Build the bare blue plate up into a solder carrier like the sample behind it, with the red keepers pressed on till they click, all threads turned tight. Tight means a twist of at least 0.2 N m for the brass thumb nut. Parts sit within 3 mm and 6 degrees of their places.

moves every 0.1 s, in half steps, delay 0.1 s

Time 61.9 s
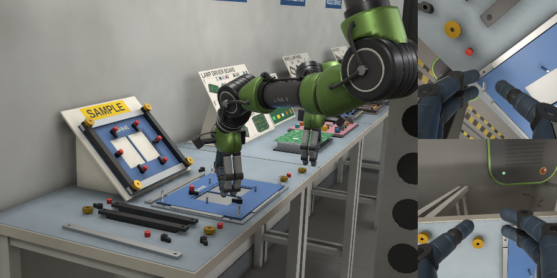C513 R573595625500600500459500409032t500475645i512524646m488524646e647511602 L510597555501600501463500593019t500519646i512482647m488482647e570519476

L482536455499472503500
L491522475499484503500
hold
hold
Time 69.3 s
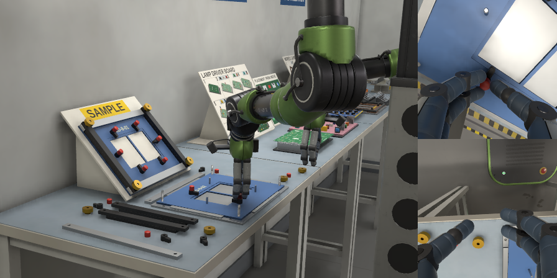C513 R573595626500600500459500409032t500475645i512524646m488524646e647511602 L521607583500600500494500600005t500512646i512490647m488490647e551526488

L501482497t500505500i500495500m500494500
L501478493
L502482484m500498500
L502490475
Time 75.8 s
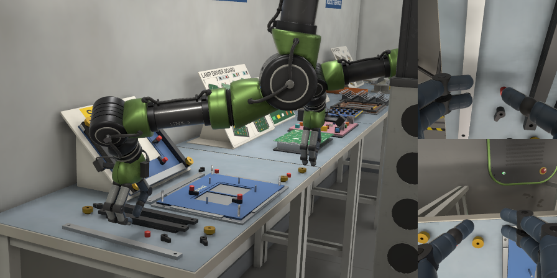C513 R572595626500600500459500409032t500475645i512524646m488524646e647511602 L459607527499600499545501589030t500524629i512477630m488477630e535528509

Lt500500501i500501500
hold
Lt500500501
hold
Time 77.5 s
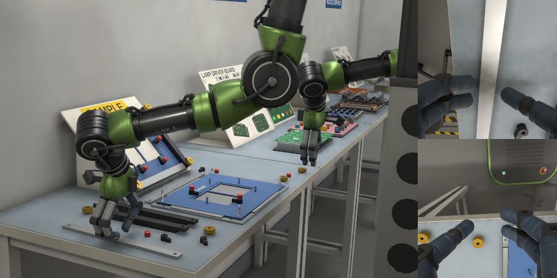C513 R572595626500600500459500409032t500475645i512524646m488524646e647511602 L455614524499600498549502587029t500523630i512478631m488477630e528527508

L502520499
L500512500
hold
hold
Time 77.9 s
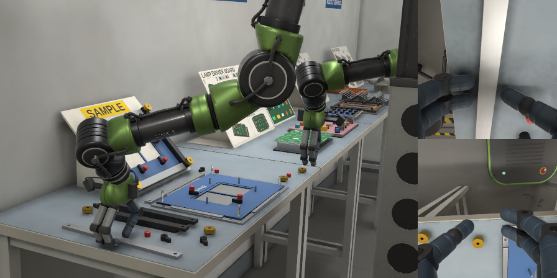C513 R572595626500600500459500409032t500475645i512524646m488524646e647511602 L455617524499600499549502587028t500523629i512478631m488477630e526527508

Lt500501500
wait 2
Lt500496501i500505500m500505500
hold
Li500505500m500505500
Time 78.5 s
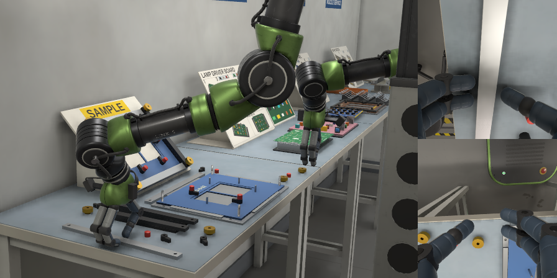C513 R573595626500600500459500409032t500475645i512524646m488524646e647511602 L455617524499600499550501587025t500522629i512480631m488480630e526527508

Lt500495500i500505500m500505500
Lt500495500i500500499m500505500
Lt500495500i500499500m500502500
Lt500497499i500503499m500502499
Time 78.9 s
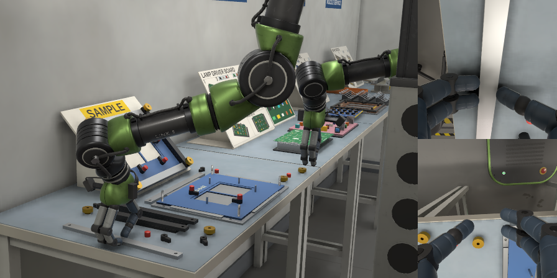C513 R573595626500600500459500409032t500475645i512524646m488524646e647511602 L455617524499600499550502587017t500518629i512483630m488484631e526527508

Lt500489493i500510496m500508495
Lt500483488i500515493m500514492
Lt500481486i500515492m500515491
Lt500482488i500515492m500515492
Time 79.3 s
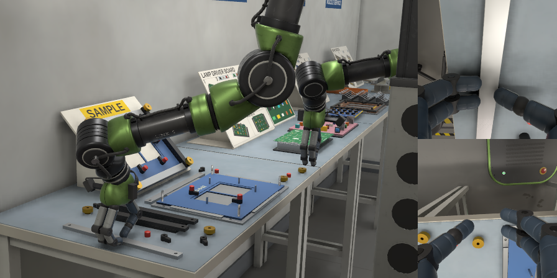C513 R572595626500600500459500409032t500475645i512524646m488524646e647511602 L455617524499600499549502587011t500514626i512486630m488486629e526527508

Lt500486492
Lt500485492
L502502499500500500500m500515492
hold
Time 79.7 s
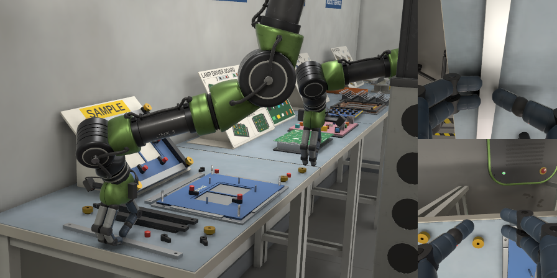C513 R573595626500600500459500409032t500475645i512524646m488524646e647511602 L455617524499600499549502587011t500514626i512486630m488486630e526527508

hold
hold
R500500500 L502498499
Re494490501 L502488499e498484501
Re490478502 L502476499e498472501
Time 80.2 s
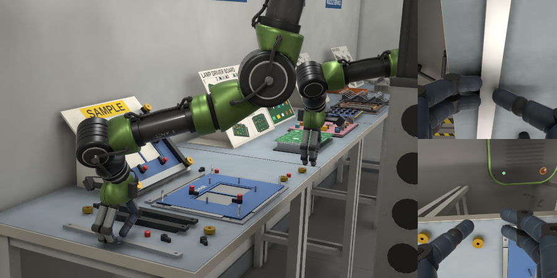C513 R572595626500600500459500409032t500475645i512524646m488524646e647511602 L455616524499600499549502587011t500514627i512486630m488486630e526527508

Re488468503 L500464500t500483489i500515491m500515491e498460501
Re487466501 L500460500e498458501
R502500499e487470501 L502460499e500460500
Re490474502 L502466499e500468500
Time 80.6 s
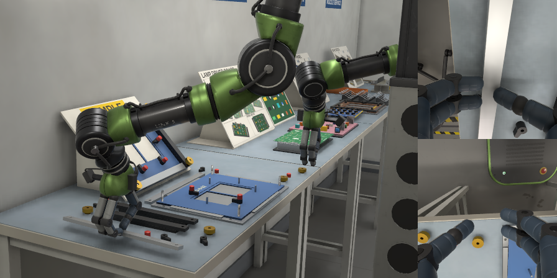C513 R572595626500600500459500409032t500475645i512524646m488524646e645507603 L455611524499600499549502587010t500515628i512487629m488487629e526522508

Le500480500
hold
hold
L500496500
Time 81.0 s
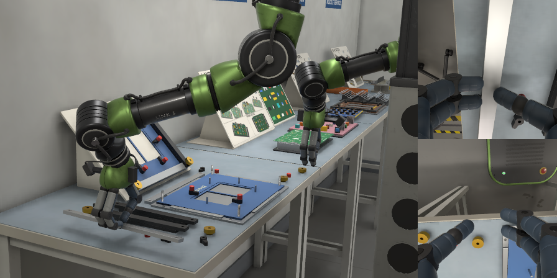C513 R572595626500600500459500409032t500475645i512524646m488524646e644504603 L455608524499600499549502587010t500515628i512487629m488488629e526518508

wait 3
L518490512500508500500
L536482526499516498500
L562472545499530498500
L582466562498540496500
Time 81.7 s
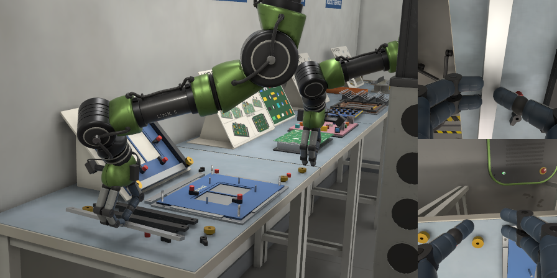C513 R572595626500600500459500409032t500475645i512524646m488524646e644504603 L457607526499600499552502585010t500515628i512487629m488488629e528518509

L603462579500550496500
L616460588500558496500
L626464595500562496500
L628468596502562495500
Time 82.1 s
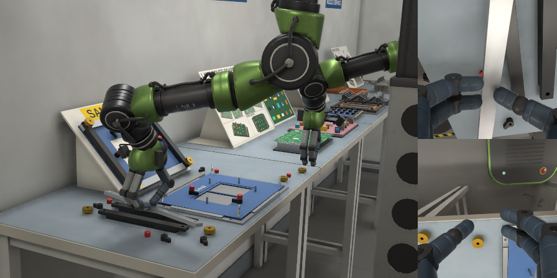C513 R572595626500600500459500409032t500475645i512524646m488524646e644504603 L472601537500600498572501569010t500515628i512488629m488488629e539519509

L628474596501562493500
L626480595501562493500
L622488592501560493500
L621494590503560492500t500481487m500514493
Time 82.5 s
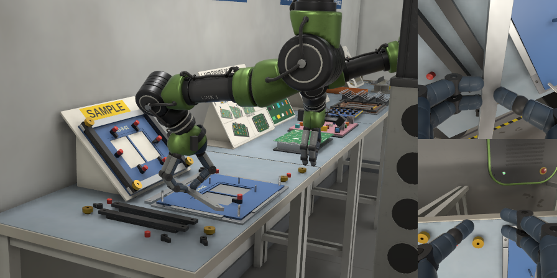C513 R573595626500600500459500409032t500475645i512524646m488524646e644504603 L492597553502600497591500540010t500515628i512488629m488488629e547519506

L619500589503560492500
L619504589503560492500
L620512591503562492500
L620518591505564491500
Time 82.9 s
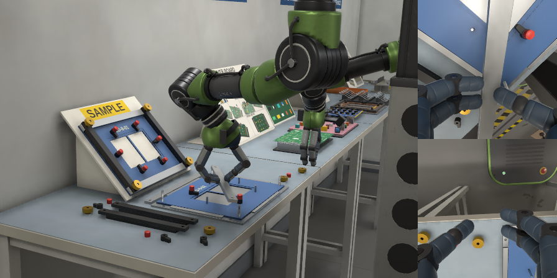C513 R572595626500600500459500409032t500475645i512524646m488524646e644504603 L511596568504600496600496508010t500515628i512488629m488488629e546519505

L613526587505564491500
L604528581506560493500
L584528565504552494500
L566524549504540494500
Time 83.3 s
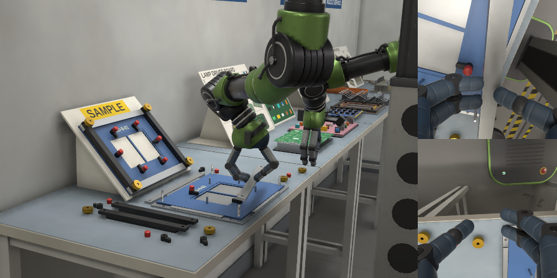C513 R572595626500600500459500409032t500475645i512524646m488524646e644504603 L530600582506600496596493472010t500515628i512488629m488488629e541519513

L540516530502526495500
hold
L507502506
hold
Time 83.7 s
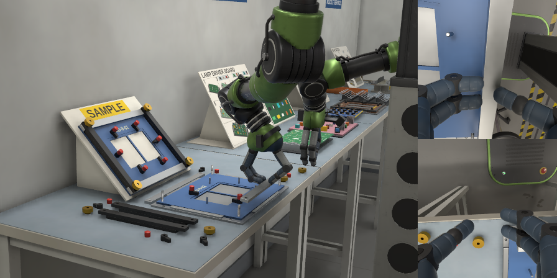C513 R573595626500600500459500409032t500475645i512524646m488524646e644504603 L538603589507600496589492455010t500515628i512488629m488488629e540518521

hold
hold
L498500501
L493500503498500496500
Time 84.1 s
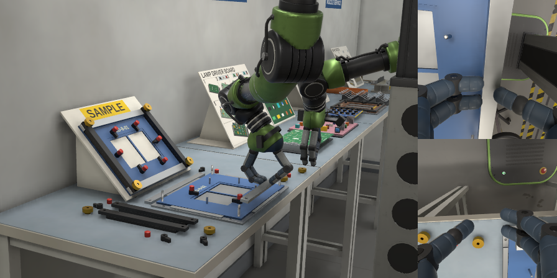C513 R572595626500600500459500409032t500475645i512524646m488524646e644504603 L538604589508600496589491455010t500515628i512488629m488488629e539518521

L489500505497500493500
L485500507496500491500
L485502507496500491500
L487502506496500491500
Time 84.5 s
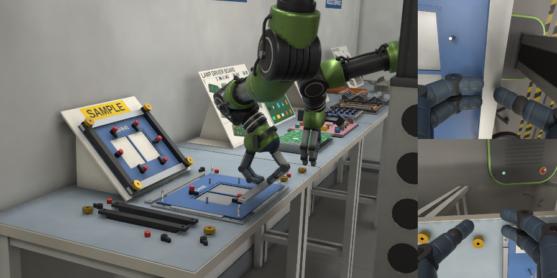C513 R573595626500600500459500409032t500475645i512524646m488524646e644504603 L537604590512599494588487455010t500515628i512488629m488488629e538518524

L488504508496500491500
L491506504497500493500
L493508503
L497510499
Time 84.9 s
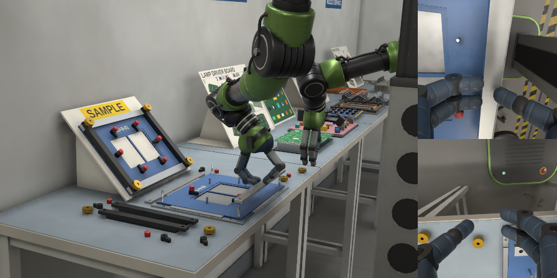C513 R572595626500600500459500409032t500475645i512524646m488524646e644504603 L535605591516598492588482455010t500515628i512488629m488488629e536517529

L498512501499500498500
L500514500
L500514500
L501514497
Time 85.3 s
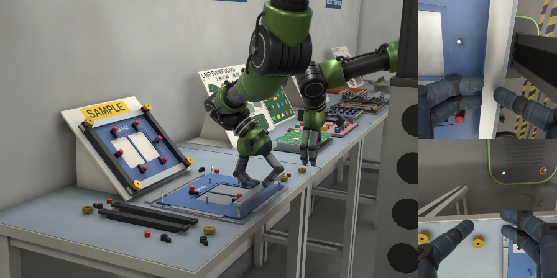C513 R572595626500600500459500409032t500475645i512524646m488524646e644504603 L534607591517598491588481456010t500515628i512488629m488488629e535516531

L501514497
L499514498
L499514498
L499514498
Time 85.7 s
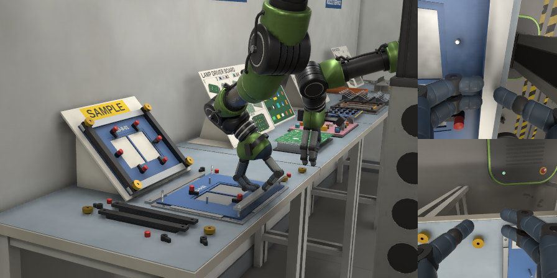C513 R572595626500600500459500409032t500475645i512524646m488524646e644504603 L534610591517598491587481456010t500515628i512488629m488488629e534516533

L499512498
L500514500
L500514500
L500514500
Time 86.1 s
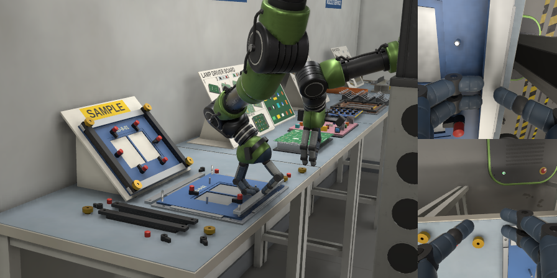C513 R573595626500600500459500409032t500475645i512524646m488524646e644504603 L534612591517598491588481456010t500515629i512488629m488488629e534515534

L500512500
hold
hold
L501502497
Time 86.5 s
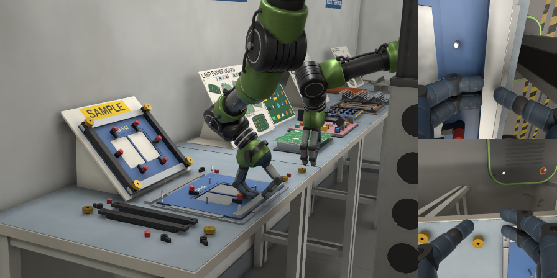C513 R573595626500600500459500409032t500475645i512524646m488524646e644504603 L534614591517598491588481456010t500515629i512488629m488488629e533514536

hold
hold
L500498500
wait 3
L499500498t500484489i500512493m500511495
Lt500494497i500505498m500504499
L501502497t500501500i500499500m500499500
Lt500502500i500498500m500498500
L501502497t500504500i500496500m500496500
Lt500505500i500495500m500495500
Lt500507501i500493501m500493501
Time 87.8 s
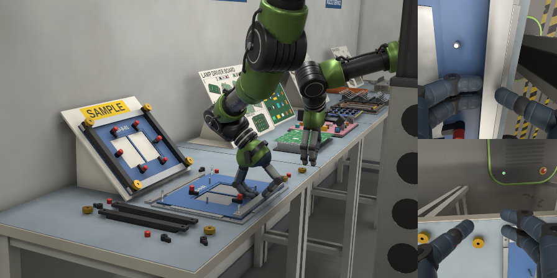C513 R572595626500600500459500409032t500475645i512524646m488524646e644504603 L534614591517598492588481456015t500518628i512485629m488486629e533514536

Lt500507501i500494501m500493501
Lt500504501i500494501m500493501
Lt500500501i500494502m500494502
L499500498m500495502
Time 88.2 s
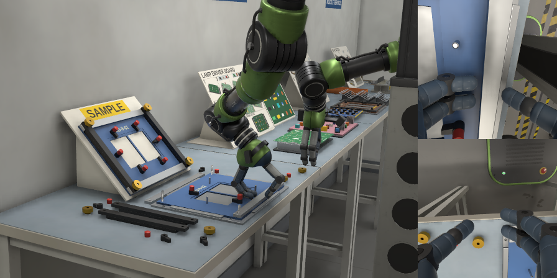C513 R573595626500600500459500409032t500475645i512524646m488524646e644504603 L534614591517598492588481456027t500524629i512480629m488480629e533514536

L499490498i500495502
L499478498m500496502
L499458498
L499442498i500501500m500501500
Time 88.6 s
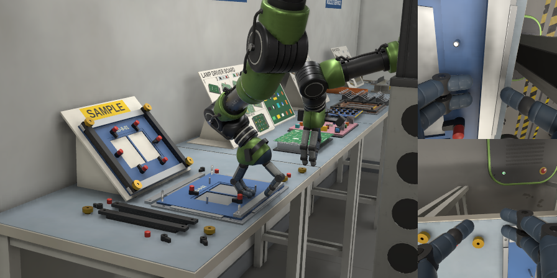C513 R572595626500600500459500409032t500475645i512524646m488524646e644504603 L534612591517598492588481456030t500523630i512476631m488476631e534515535

L501440497i500503500m500502500
L503448497
L503466497
hold
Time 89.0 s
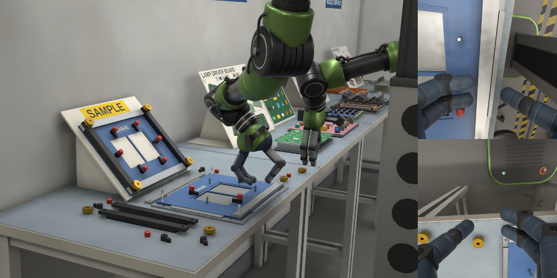C513 R573595626500600500459500409032t500475645i512524646m488524646e644504603 L534603591517598492588481456028t500523630i512478631m488477631e536516530

hold
hold
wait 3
L499500498
hold
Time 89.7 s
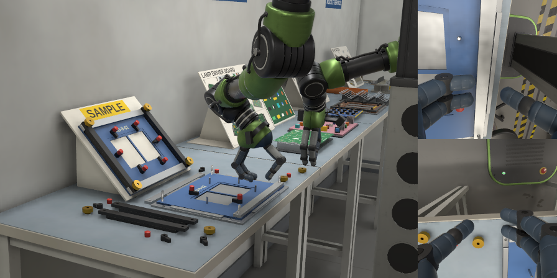C513 R573595626500600500459500409032t500475645i512524646m488524646e644504603 L534602591517598492588481456028t500523630i512478631m488478631e536517529

hold
Lt500502501i500499501m500499501
Lt500512510i500489509m500490509
Lt500531517i500470516m500471516
Lt500542515i500456514m500456514
Lt500536507i500460506m500460506
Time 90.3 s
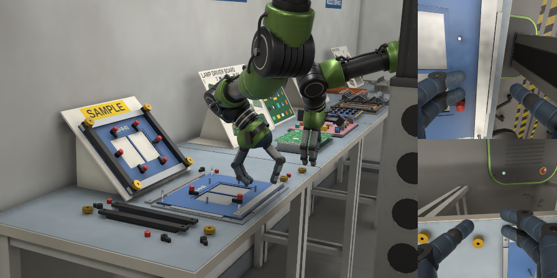C513 R572595626500600500459500409032t500475645i512524646m488524646e644504603 L534602591517598492588481456067t500543644i512459644m488459644e536517529

hold
Lt500511497i500489498m500490498
Lt500506498
hold
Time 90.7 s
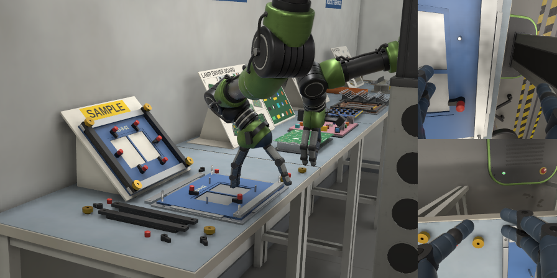C513 R572595626500600500459500409032t500475645i512524646m488524646e644504603 L534602591517598492588481456126t500573646i512427647m488427647e536517529

R496498502500506500500t500504500i500496500m500495500 L495500494501496502500t500493500i500508500m500507500
R487500506500520500500 L485498487499490503500t500487500i500512500m500512500
R474502511500540500500t500504500i500496500 L472496475500480504500t500488500i500512500m500512500
R462504517500562500500t500500501i500499500m500499500 L455494463501468506500t500489500i500511500m500511500
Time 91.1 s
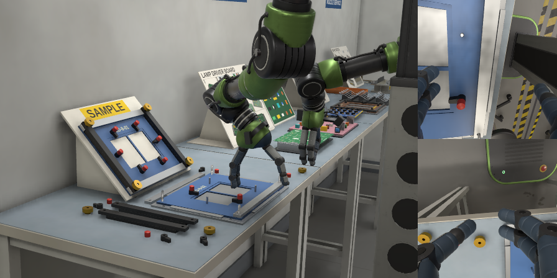C513 R571595626499600500454500411025t500478645i512521646m488520646e643504602 L533602590517598492589481458112t500565646i512436647m488436647e536517528

R449504523501582502500t500503499i500497499m500497499 L442492454500458509500t500489500i500511500m500511500
R438504528503598507500t500501500i500499500m500499500 L429492444495450509500t500489500i500511500m500511500
R431506531506608513500t500504499i500497500m500497500 L423490440493446510500t500489500i500511500m500511500
R430506534506610519500i500498500m500498500 L420490439493444510500t500489500i500511500m500511500
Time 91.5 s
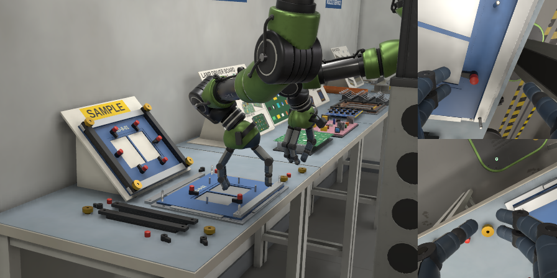C513 R563596630497600501419498441021t500480645i512519646m488518646e630511597 L523600583514599494597485481087t500552646i512449647m488449647e537518519

R430506535504612524500t500500501i500500501m500500501 L422490438493444510500t500489500i500511500m500511500
R431506537501612526500t500499501 L422490438495444509500t500489500i500512500m500512500
R431506537496612526500m500501500 L422490438496446511500t500488500i500512500m500512500
R427506537490612522500 L422490438496446511500t500488500i500512500m500512500
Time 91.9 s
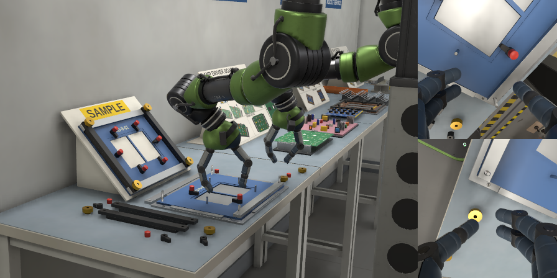C513 R551597636487599509401487500020t500481646i512519647m488518647e617515596 L510599573512599495599489512060t500539646i512462647m488462647e540519512

R427506537487614519500i500499500 L425490439496446511500t500488500i500512500m500512500
R425506538482614514500 L423490440498444510500t500492498i500506499m500506499
R427506537479614512500 L423492440498444510500t500497500i500503500m500503500
R426506540476612506500 L423492440500442509500t500494499i500505499m500505499
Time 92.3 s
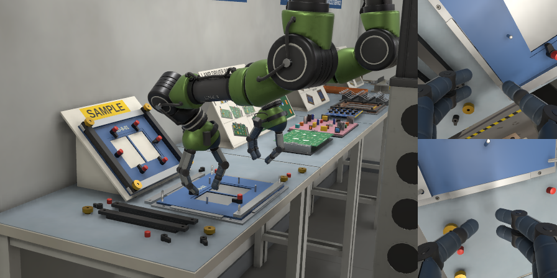C513 R538599642483598512423479560020t500480646i512518647m488518646e605518599 L497597563508600497590494542036t500526645i512474647m488473647e543519508

R428506539476612500500 L422490438500440509500t500483495i500513497m500513497
R428506539474612490500 L421490437500438509500t500497500i500502500m500502500
R429504536474612485500 L425492439500438509500t500504501
R430504535477612484500 L429492444500440509500
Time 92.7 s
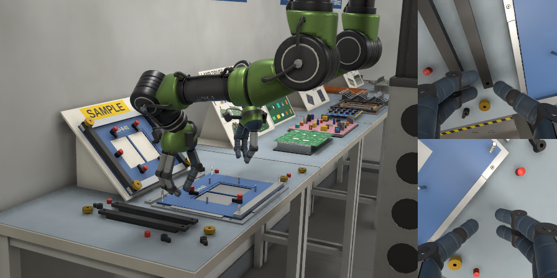C513 R526600649490599507474490596020t500480646i512518647m488518646e593519607 L484596554504600499571498570020t500518644i512480646m488480646e545519507

R432504535483614486500 L439494453501446508500
R433504532490614491500 L452494462501456506500
R435504531495616498500 L468496473501468506500
R435504531498616501500
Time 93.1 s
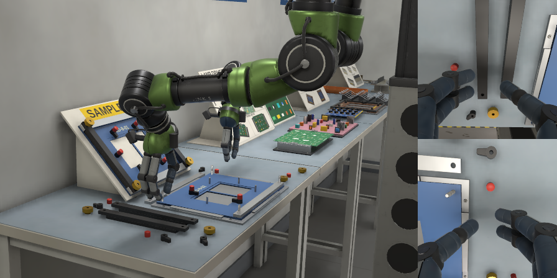C513 R515601654501600501536499593020t500480646i512518647m488518646e583518615 L474595546501600500548499588030t500524645i512477646m488477646e546519507

R437504530499616503500
R439504530501616502500
R442504528501612502500
R448502525503604501500
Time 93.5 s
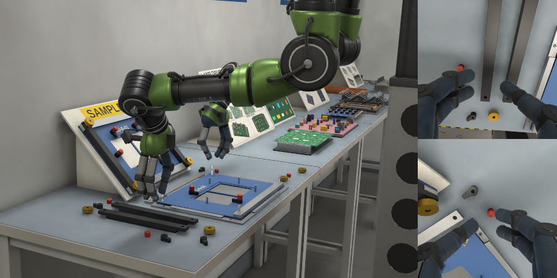C513 R505602659501600499585499552020t500480646i512518647m488518646e582518616 L473595545500600500543500590031t500524645i512477646m488477646e547519507

R455500522503590503500
R465500515503572503500
R476498511503550503500
R489498505502528504500
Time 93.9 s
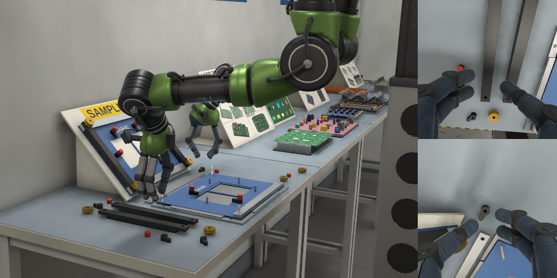C513 R497603663501600499600499505020t500480646i512518647m488518646e580518616 L473595545500600500543500590031t500524645i512477646m488477646e547519507

R496498502
hold
hold
hold
hold
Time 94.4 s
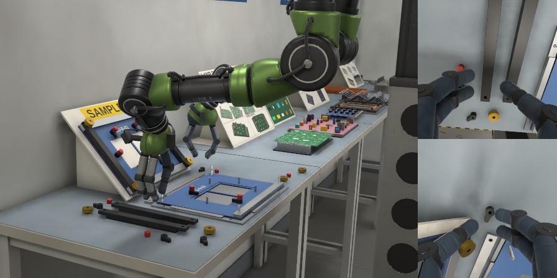C513 R496603663500600500600500497020t500480646i512518647m488518646e580518616 L473595545500600500543500590031t500524645i512477646m488477646e547519507

hold
R504498498
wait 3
R502508499499500498500
R502518499
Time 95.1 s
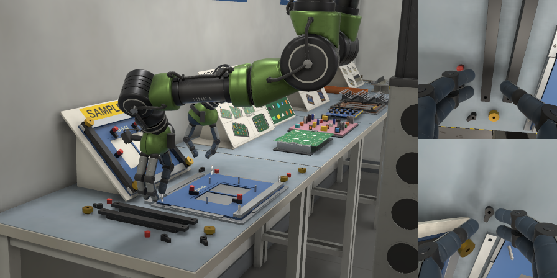C513 R496603663500600500600500497020t500480646i512518647m488518646e581518615 L473595545500600500543500590031t500524645i512477646m488477646e547519507

R501530497502498499500
R503538497
R503538497
R502534499500500500500
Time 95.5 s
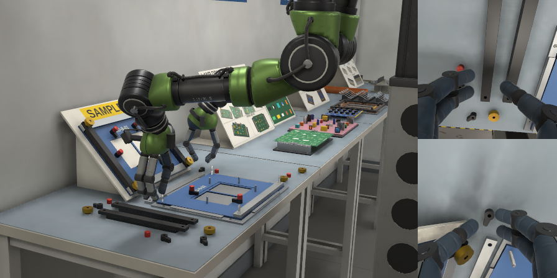C513 R496607663500600500600500498020t500480646i512518647m488518646e579518616 L473595545500600500543500590031t500524645i512477646m488477646e547519507

R502526499
R502520499
hold
hold
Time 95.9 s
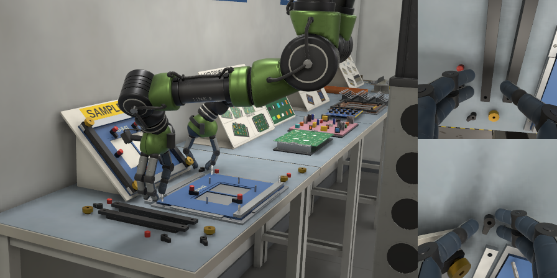C513 R497612663501600500600499498020t500480646i512518647m488518646e577517618 L473595545500600500543500590031t500524645i512477646m488477646e547519507

hold
hold
Rt500505500i500495500m500496500
Ri500494500
Rt500505500i500494500m500496500
